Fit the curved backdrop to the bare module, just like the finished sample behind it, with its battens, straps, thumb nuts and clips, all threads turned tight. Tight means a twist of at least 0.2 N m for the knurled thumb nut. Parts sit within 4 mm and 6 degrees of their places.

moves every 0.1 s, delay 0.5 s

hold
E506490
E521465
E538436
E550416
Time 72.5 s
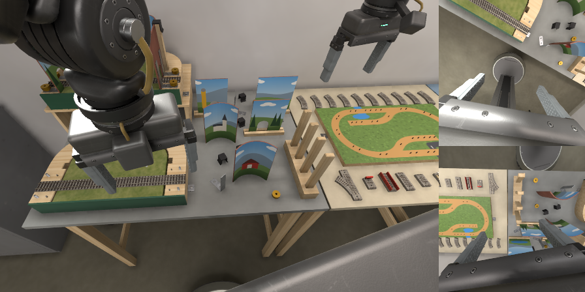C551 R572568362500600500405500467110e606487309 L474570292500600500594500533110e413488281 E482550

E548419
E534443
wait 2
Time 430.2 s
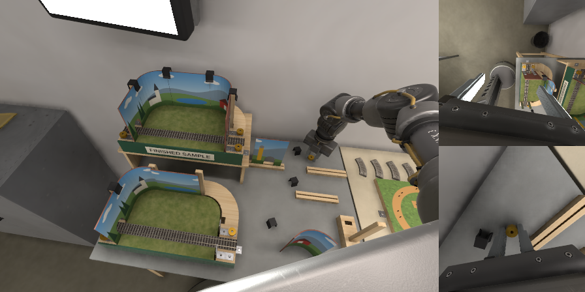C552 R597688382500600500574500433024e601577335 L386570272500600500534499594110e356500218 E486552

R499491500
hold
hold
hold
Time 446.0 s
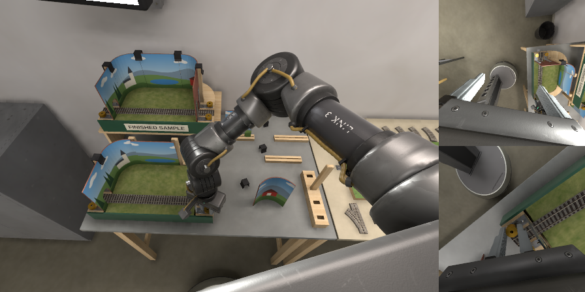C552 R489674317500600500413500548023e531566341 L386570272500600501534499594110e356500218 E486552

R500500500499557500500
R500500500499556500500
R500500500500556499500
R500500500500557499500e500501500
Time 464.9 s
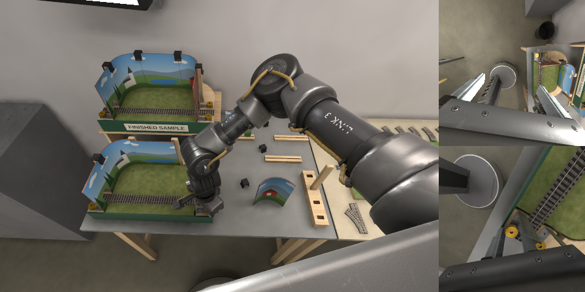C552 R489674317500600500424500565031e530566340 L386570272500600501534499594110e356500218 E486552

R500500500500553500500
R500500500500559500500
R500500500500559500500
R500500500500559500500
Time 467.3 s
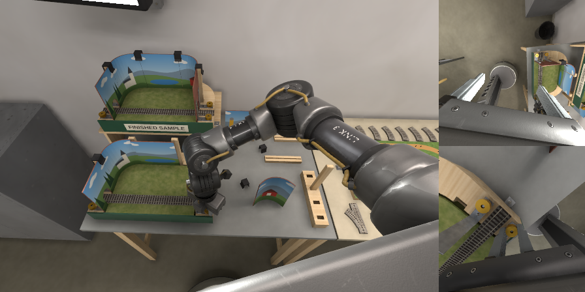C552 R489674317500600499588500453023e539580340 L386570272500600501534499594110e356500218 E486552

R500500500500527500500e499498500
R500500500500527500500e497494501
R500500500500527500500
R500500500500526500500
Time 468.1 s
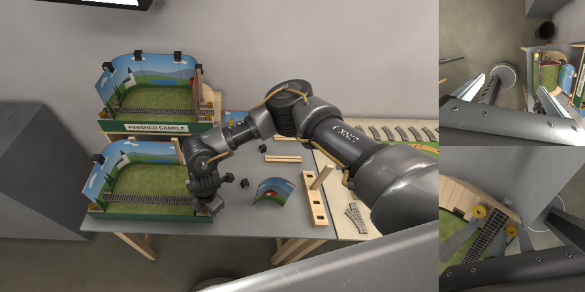C552 R489674317500600500570500429025e539579340 L386570272500600501534499594110e356500218 E486552

R500500500500500500510
R500500500500500500508
hold
hold
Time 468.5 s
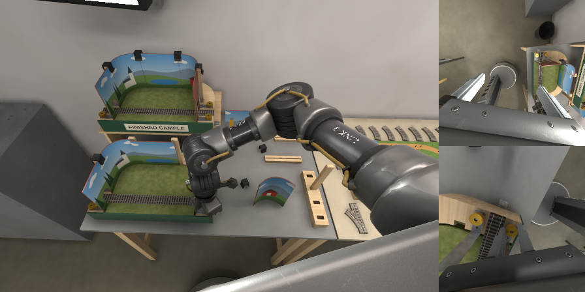C552 R489674317499600500555500417024e539581339 L386570272500600501534499594110e356500218 E486552

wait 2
R501492500
R501483500e496481505
R500470500e493466508
R501461500e494457509
R506459502500501500500e501455509
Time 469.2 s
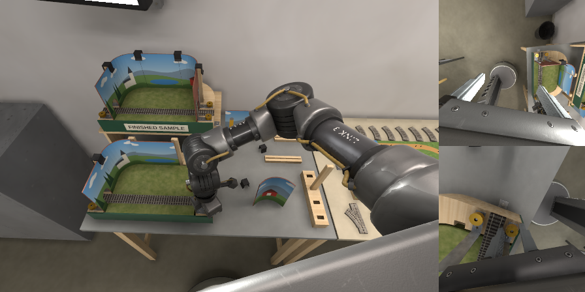C552 R489674317499600500555500417032e539581339 L386570272500600501534499594110e356500218 E486552

R514463503500502500496e510462508
R529472507500505500500
R544480511499507499500
R555485514499509499500
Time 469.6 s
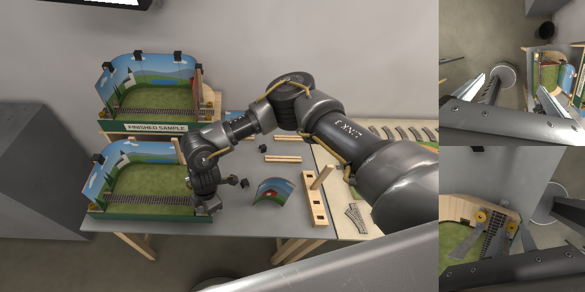C552 R489668316499600500555500417032e538573341 L386570272500600500534499594110e356500218 E486552

R560486515500510500500
R562487515500511500500e567485498
R562487515500511500500
R562489515500511499500
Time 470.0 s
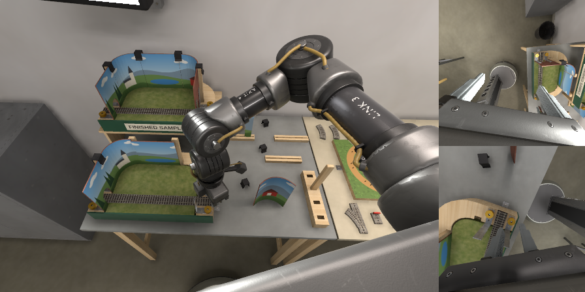C552 R495652318499600501552501415028e544558345 L386570272500600501534499594110e356500218 E486552

R562491515500511499500
R563491515500511499500
R563491515500510500500e567490468
R563491515500510500500e561490464
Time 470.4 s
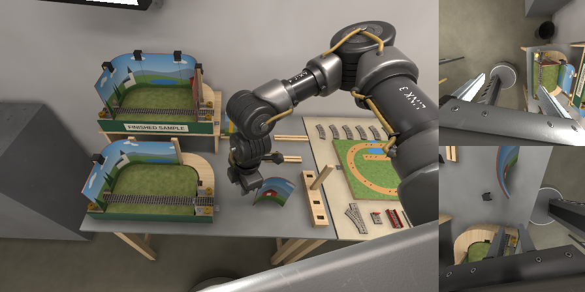C552 R518646325499600500539500408028e569552347 L386570272500600501534499594110e356500217 E486552

R562491515500511500500
R557492514500510499500
R552494513500509499500
R542496511500508500500
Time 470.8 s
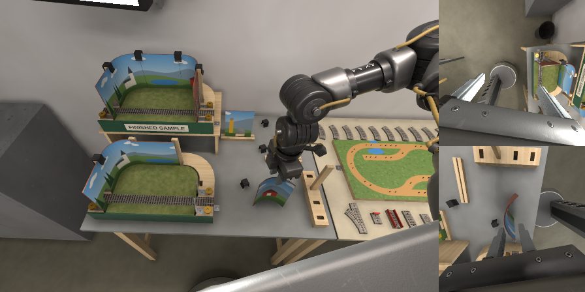C552 R545642332500600500524500403028e599548340 L386570272500600501534499594110e356500218 E486552

R534499509500506500500
R524503506500504499500
R515505504500503499500
R507504502
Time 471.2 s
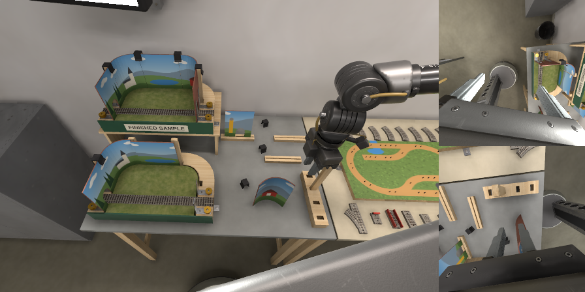C552 R570639338500600500509500400028e624546324 L386570272500600501534499594110e355500218 E486552

hold
hold
hold
hold
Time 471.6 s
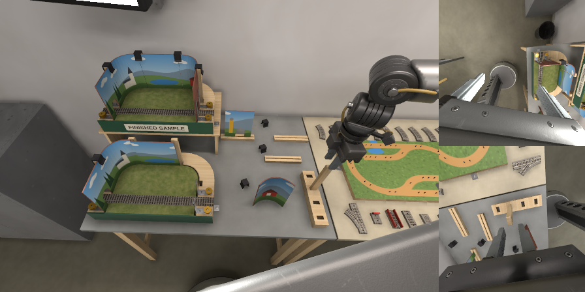C552 R585638342500600500500500400028e634547314 L386570272500600501534499594110e355500218 E486552

hold
R500507500
R500514500
R501521500
R500524500
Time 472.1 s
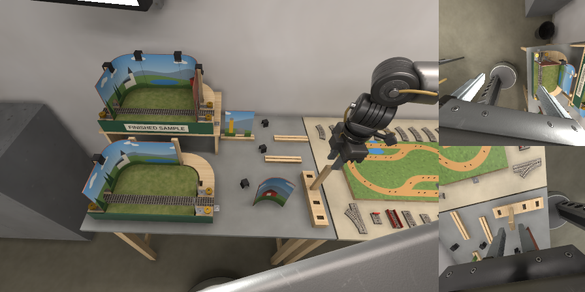C552 R587639343500600500499500400028e635547314 L386570272500600501534499594110e356500218 E486552

R500522500e497507504
R500517500e497503504
R500509500
R500503500
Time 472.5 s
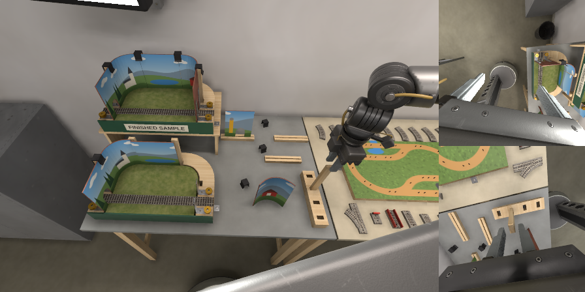C552 R587643343500600500499500400028e634548314 L386570272500600501534499594110e356500218 E486552

hold
R500500500501500500472
hold
hold
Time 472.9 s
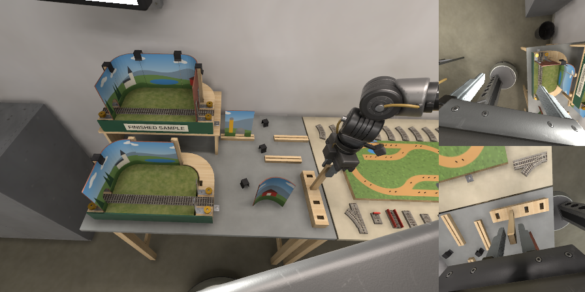C552 R588651343500600500499500400028e632551316 L386569272500600501534499594110e356500218 E486552

hold
hold
hold
R500499500
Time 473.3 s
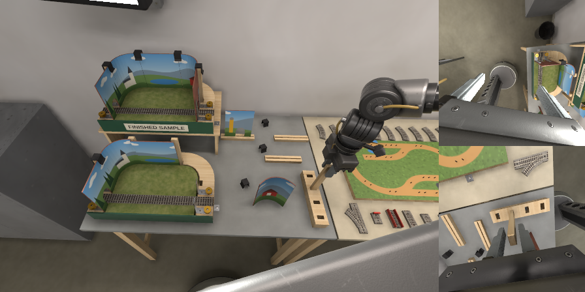C552 R587651343500600500499500400028e632551316 L386569272500600501534499594110e356500218 E486552

R500494500
R500487500
R500476499
R500468499
R500465500
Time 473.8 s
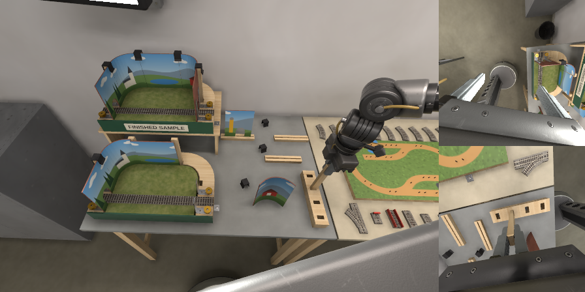C552 R587651343500600501499501400012e632551316 L386569272500600501534499594110e356500218 E486552

R499466500
R500473500499500500500
R500482500
R500491500
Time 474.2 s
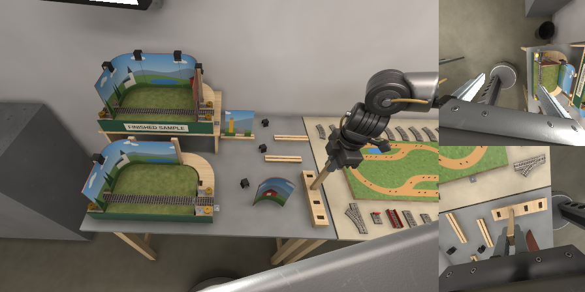C552 R587644343500600501499501400012e634549314 L386569272500600500534499594110e356500218 E486552

hold
hold
hold
R493500500500497500500
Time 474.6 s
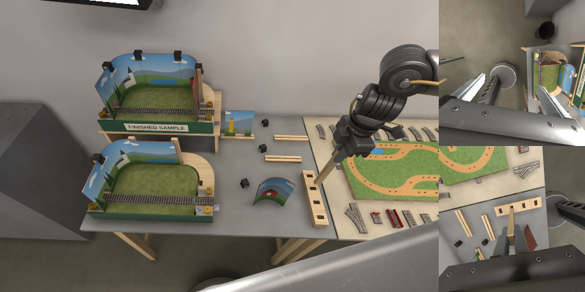C552 R588631343500600500499500400012e636544312 L386569272500600501534499594110e356500218 E486552

R484499500500493500500e489490512
R472498501500488500500e480485521
R461498502500484500500e472487528
R449498501500479500500e462490535
R442498501500476500500e454492538
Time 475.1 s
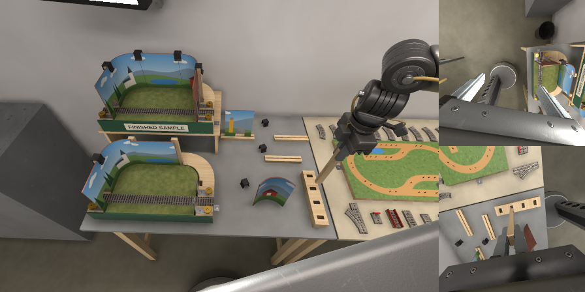C552 R587630343500600500499500400012e636543312 L386569272500600501534499594110e356500218 E486552

R438497502500474501500e448492537
R437497501500474501500
R437497501500474501500
R437498501500473500500
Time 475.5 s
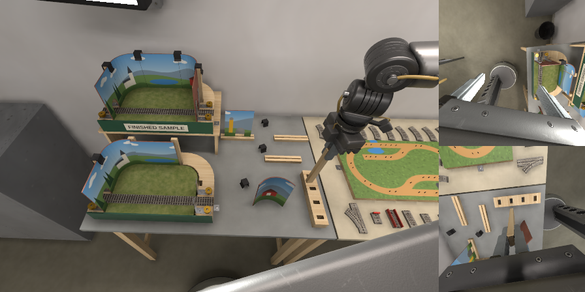C552 R576629343500600500515500401012e627539320 L385569272500600501534499594110e355500218 E486552

R436498501500473500500
R436497501500473500500e437494517
R437497501500474501500e437493511
R437497502500474501500
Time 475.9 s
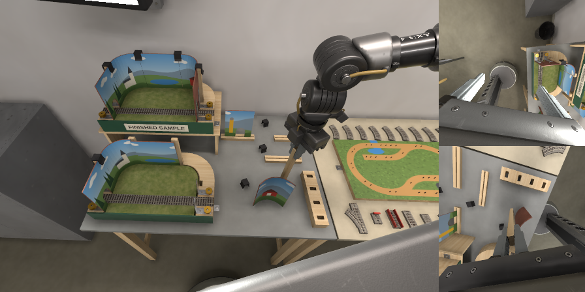C552 R551629343500600500549500413012e606536335 L386570272500600500534499594110e356500218 E486552

R438497501500473501500
R439498501500474500500
R444499501501477500500
R452502501501480501500
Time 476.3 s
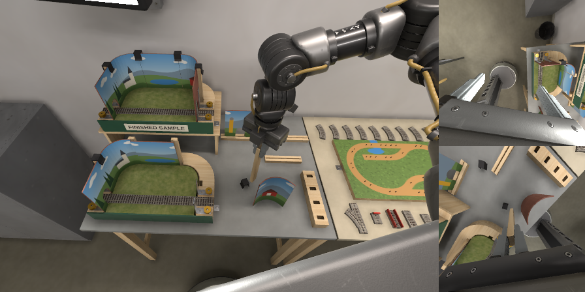C552 R525628343501600500579499439012e580534344 L386570272500600500534499594110e356500218 E486552

R464510501500484501500
R476517500500489501500
R488517501501495501500
R496514501501498500500e492506499
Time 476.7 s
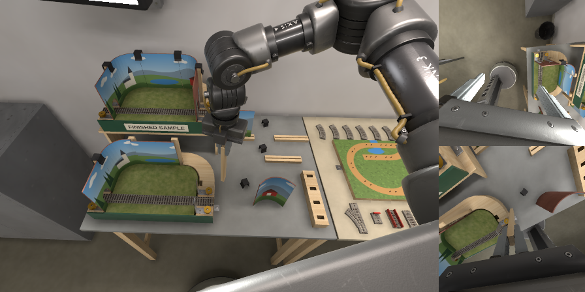C552 R498627343500600499596499473012e554533345 L386569272500600501534499594110e356500218 E486552

R499507500500499500500
R500503499
hold
hold
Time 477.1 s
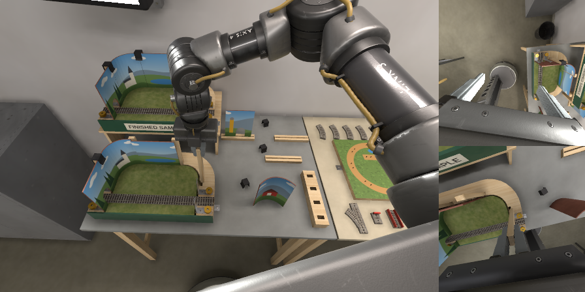C552 R482630343500600500600500497012e538536343 L386570272500600501534499594110e356500218 E486552

hold
R501502501
R500504501
R500505501
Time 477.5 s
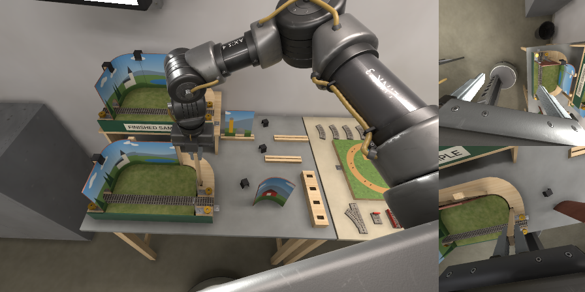C552 R481634343500600500600500499012e535538343 L386570272500600501534499594110e356500218 E486552

R500506500
R500506500
R500505500
R500505500
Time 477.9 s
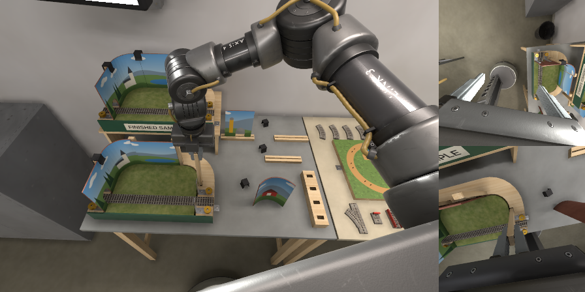C552 R481635343500600500600500499012e536538343 L386570272500600501534499594110e356500218 E486552

R501506500
R501506500
R500506500
R500506500
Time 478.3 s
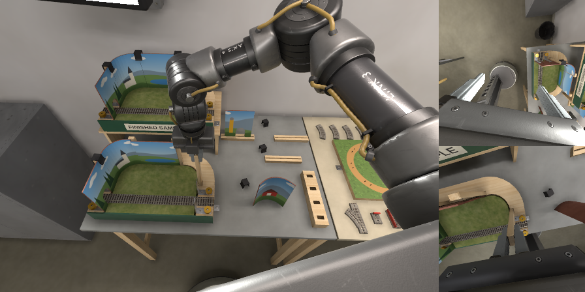C552 R481638343500600500600500499012e535540343 L386570272500600501534499594110e356500218 E486552

R500506500
R500505500
R500505500
R501505500
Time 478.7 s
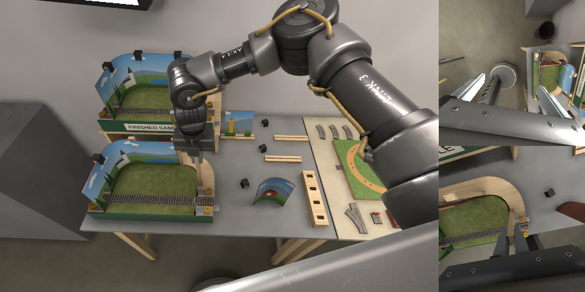C552 R481640344500600500600500499012e535542343 L386570272500600501534499594110e356500218 E486552

R501506500
R500506500
R500506500
R500505500
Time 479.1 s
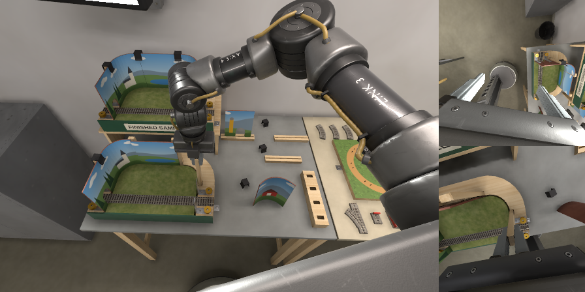C552 R481642344500600500600500499012e534544343 L386570272500600501534499594110e356500218 E486552

R500505500
R500506500
R500506500
R500504500
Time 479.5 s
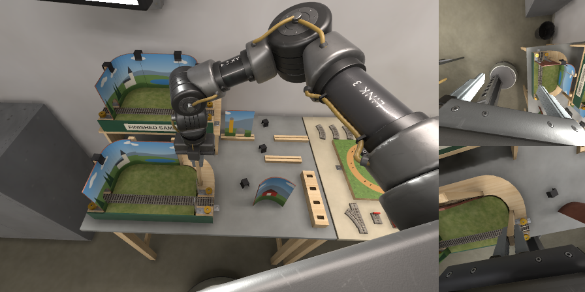C552 R481645344500600500600500499012e534545343 L386570272500600501534499594110e356500218 E486552

hold
hold
R500501500500500500515
R500500500
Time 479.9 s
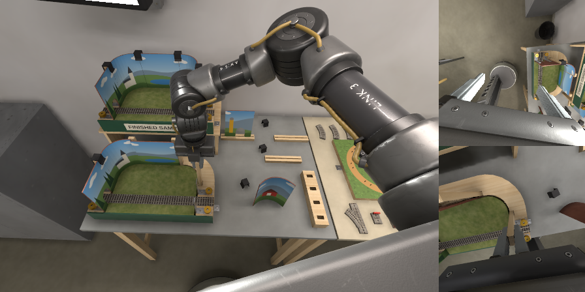C552 R481647344500600500600500499012e534547343 L386570272500600501534499594110e356500218 E486552

hold
hold
hold
hold
hold
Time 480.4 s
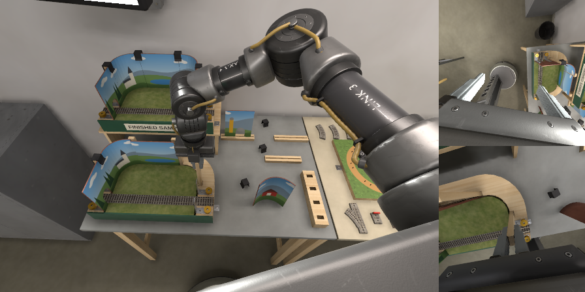C552 R481648344500600500600500499018e534548343 L386570272500600501534499594110e356500218 E486552

hold
hold
hold
hold
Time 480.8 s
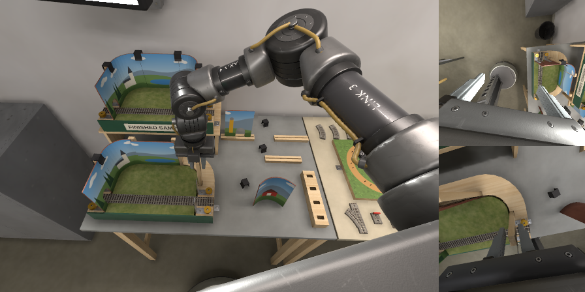C552 R481648344500600500600500499027e534548343 L386570272500600501534499594110e356500218 E486552

hold
hold
hold
hold
